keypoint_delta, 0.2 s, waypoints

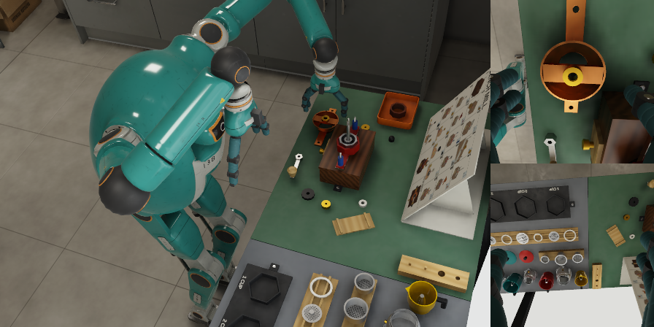R -106 881 795, 1 100 0, 40 0 92, 126, tips 0 -75 146, 12 74 147, -12 74 147. L 97 1269 1303, -2 100 0, 92 2 -39, 104, tips 0 61 145, 12 -60 147, -12 -60 147. Base. Camera 1352, -9 75 65, 99 12 0

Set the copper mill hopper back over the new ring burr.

R500500500 L501508500494500502506500497t500494500i500504500m500504500 B500500500
